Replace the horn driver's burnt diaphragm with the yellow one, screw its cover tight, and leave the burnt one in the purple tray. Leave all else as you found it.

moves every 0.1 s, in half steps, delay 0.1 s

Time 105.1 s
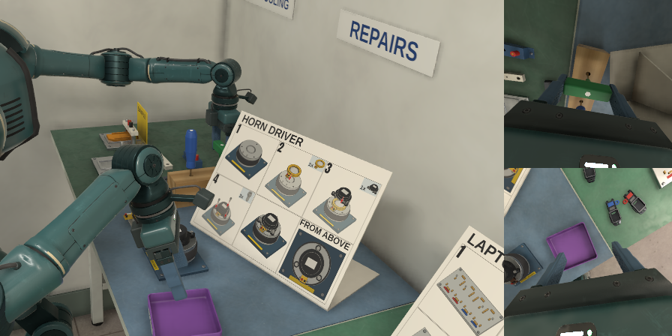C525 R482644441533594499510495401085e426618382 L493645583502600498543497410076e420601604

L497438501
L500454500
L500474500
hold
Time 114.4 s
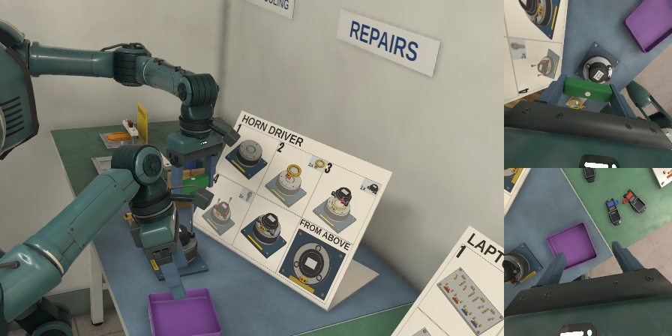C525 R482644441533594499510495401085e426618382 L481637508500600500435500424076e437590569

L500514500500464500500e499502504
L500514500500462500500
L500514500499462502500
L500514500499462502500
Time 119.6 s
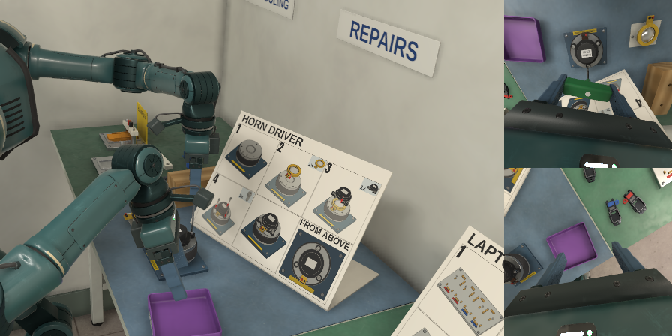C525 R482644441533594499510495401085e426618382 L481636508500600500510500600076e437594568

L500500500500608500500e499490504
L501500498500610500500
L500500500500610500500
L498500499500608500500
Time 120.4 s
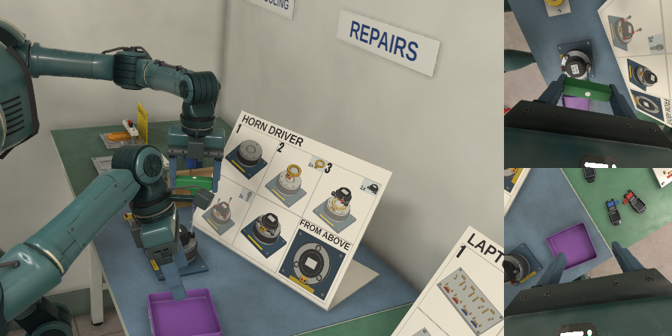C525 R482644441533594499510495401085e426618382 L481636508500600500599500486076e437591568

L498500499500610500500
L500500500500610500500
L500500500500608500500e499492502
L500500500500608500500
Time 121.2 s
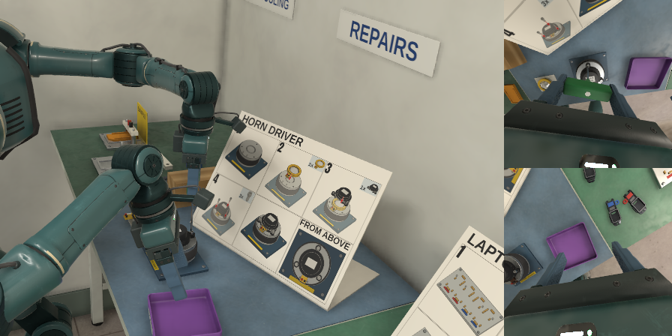C525 R482644441533594499510495401085e426618382 L481636508500600500487500401076e437591568

L500502500500504500500
hold
hold
hold
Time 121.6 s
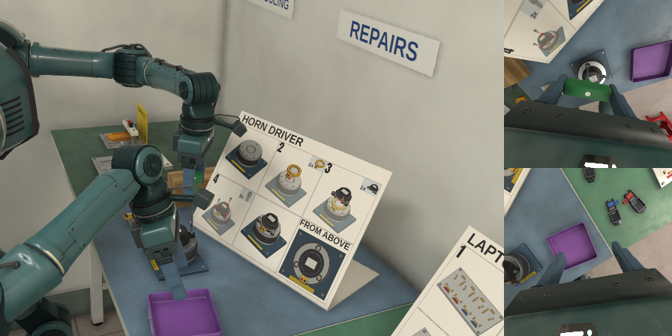C525 R482644441533594499510495401085e426618382 L481637508500600500483500401076e437591569

L498502499
L498504499
L500504500
hold
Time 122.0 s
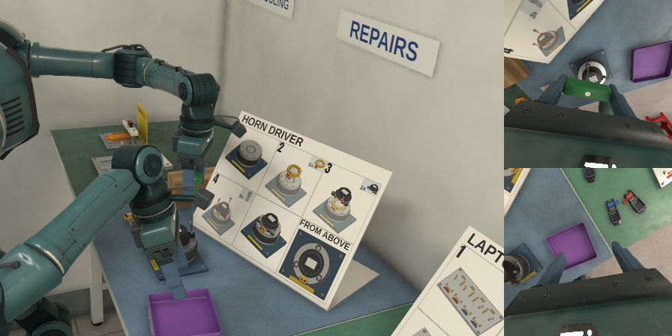C525 R482644441533594499510495401085e426618382 L481637508500600500483500401076e437591569

hold
hold
L498506499500494500500
L500508500500480500500
L500510500499446502500e499500502
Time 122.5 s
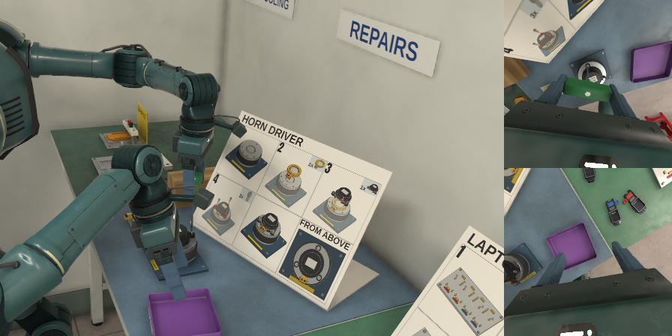C525 R482644441533594499510495401085e426618382 L481637508500600500487500401076e437591569

L500510500499412502500
L500510500500396500500
L500510500499392502500
L500510500499390502500
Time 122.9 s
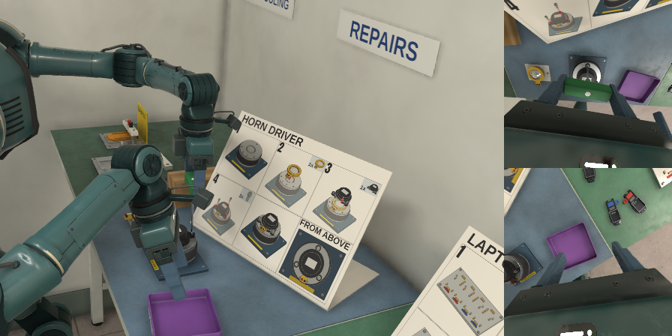C525 R482644441533594499510495401085e426618382 L481637508501600500548500412076e437591569

L501510498501392503500e498504499
L501510498501392503500
L500510500499390502500
L500510500499390502500
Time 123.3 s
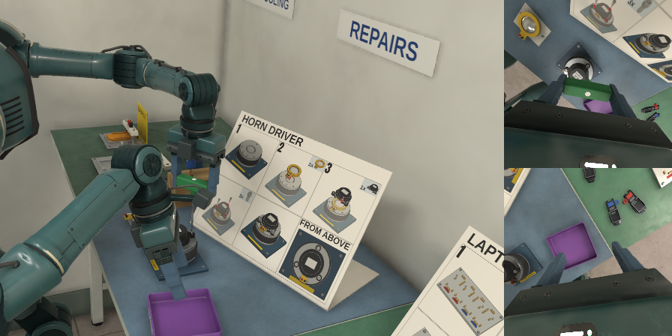C525 R482644441533594499510495401085e426618382 L481637508500600501596500473076e437592568

L500510500499390502500
L500510500499390502500e499504502
L500510500499392502500
L500510500499392502500
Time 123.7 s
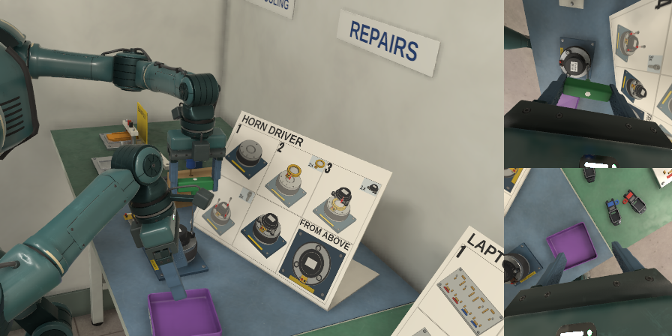C525 R482644441533594499510495401085e426618382 L481637508500600501591500541076e437593568

L500510500500390500500
L500510500498390499500
L500510500498392499500
L502510501497392501500e499510502
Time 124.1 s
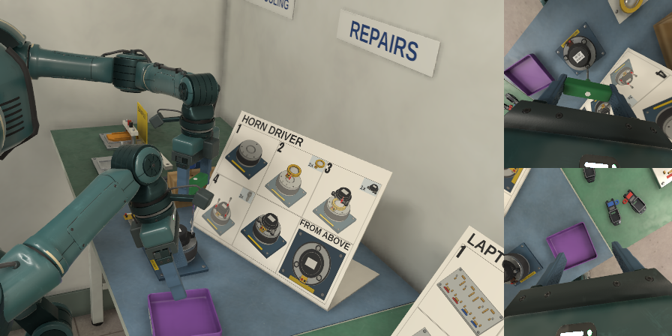C525 R482644441533594499510495401085e426618382 L481637508500600500524499597076e437595568

L502510501499392502500e500506500
L500510500500390500500
L500510500500390500500
L500510500500390500500
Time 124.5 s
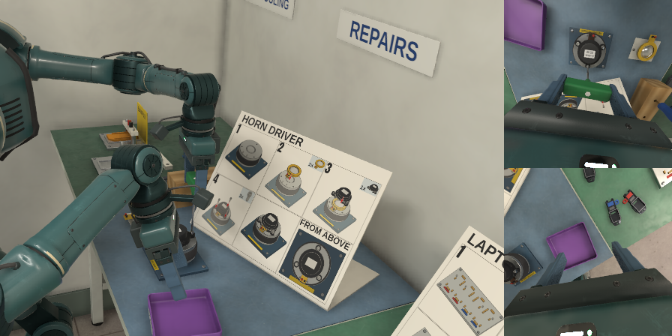C525 R482644441533594499510495401085e426618382 L481637508500600501448500585076e437596567

L500510500500390500500
L500510500500392500500e497512501
L500510500500392500500e497510501
L500510500500392500500e497512501
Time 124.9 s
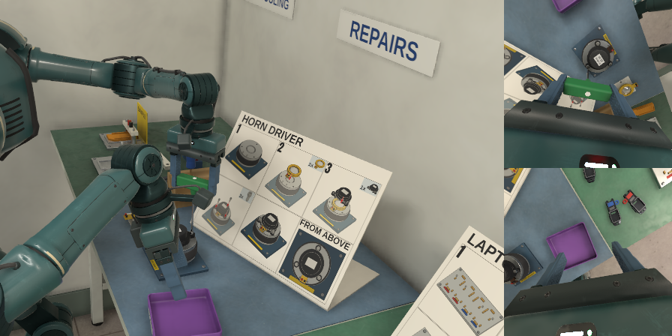C525 R482644441533594499510495401085e426618382 L481637508500600500403500522076e437598567

L500510500500398500500e498514499
L502504501500434500500
L502498501
L500494500
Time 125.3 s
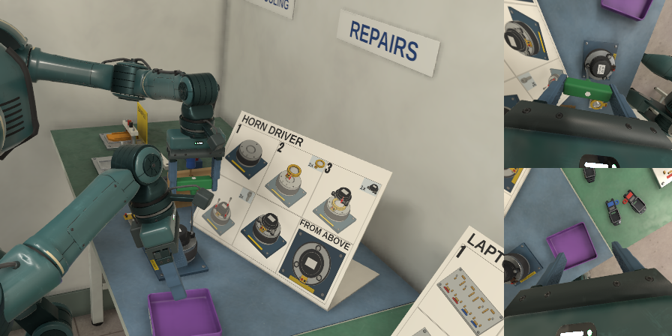C525 R482644441533594499510495401085e426618382 L481637508500600500406500466076e437599567

L499492502500506500500
L499494502500544500500
L502498501500584500500
L503500499500604500500
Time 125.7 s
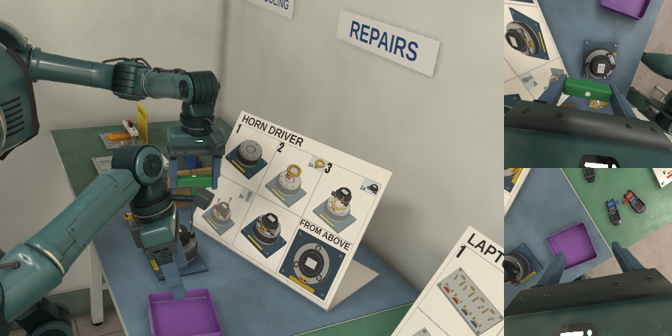C525 R482644441533594499510495401085e426618382 L481636508500600500401500486076e437598567

L500500500500608500500
L500500500498608499500e499488508
L500500500498608499500
L502500501500608500500
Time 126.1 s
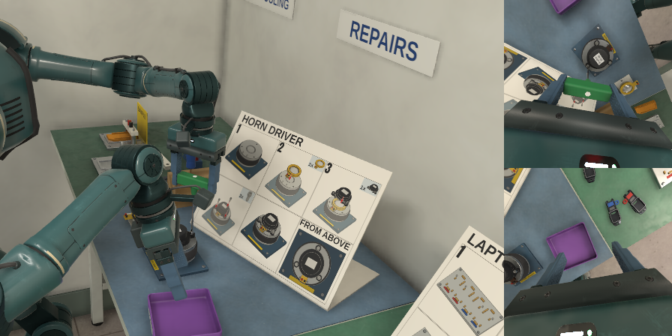C525 R482644441533594499510495401085e426618382 L481636508500600500421500561076e437596568

L500500500500610500500
L501500498500608500500
L500500500500608500500e502486501
L500500500500610500500
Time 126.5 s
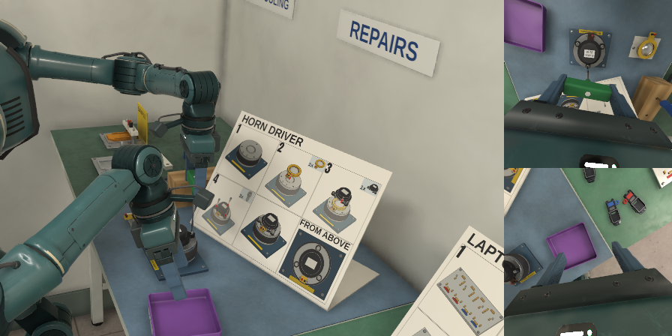C525 R482644441533594499510495401085e426618382 L481636508500600500489500599076e437594568

L502498501500608500500
L501498498500608500500
L501500498500608500500
L500500500498610499500
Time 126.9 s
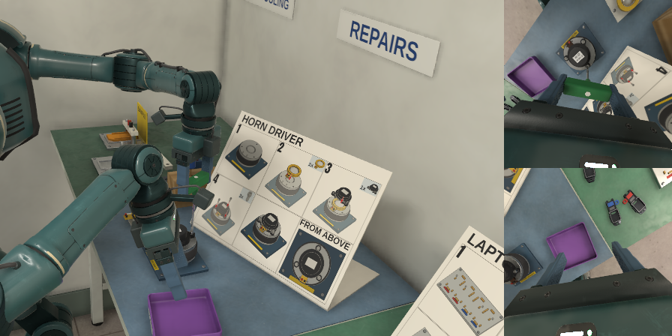C525 R482644441533594499510495401085e426618382 L481636508500600500564500577076e438593567

L498500499498608499500e501488503
L498500499501608498500
L500498500501608498500
L500500500500608500500
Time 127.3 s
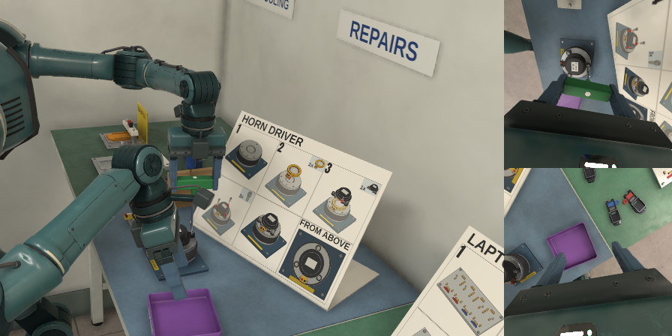C525 R482644441533594499510495401085e426618382 L481636508500600500600500507076e437592568

L500500500500608500500
L498500499500610500500
L500500500500608500500e499492504
L500500500500608500500
